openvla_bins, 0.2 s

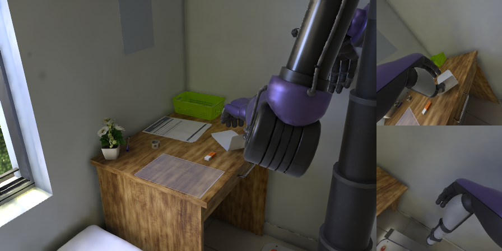R 557 -143 1330, 3 91 41, 52 -36 77, 118, tips 16 -21 214, 37 123 219, 7 123 219, -22 124 213, -48 128 191. L 237 36 1374, -5 69 73, 24 71 -66, 50, tips 31 -74 214, 37 -150 219, 7 -150 219, -22 -151 213, -48 -155 191. Camera 1445, -2 -91 -41

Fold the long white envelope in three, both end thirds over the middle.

128 128 128 128 128 128 179 128 128 128 128 128 128 128 128 128 128 128 128 128 128 128 128 128 128 128 128 128 104 126 142 130 128 128 128 128 128 128 128 128 128 128 128 128
